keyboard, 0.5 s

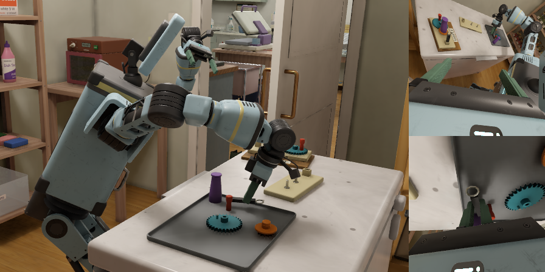R 143 523 1220, -35 93 10, -23 2 -97, 15. L 7 243 1902, 29 54 -79, -79 -33 -52, 110. Base. Camera 563, 1 27 96, 100 -4 0

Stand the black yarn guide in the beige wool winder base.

R> d37 r39 w39 i6 q9 l16 x15
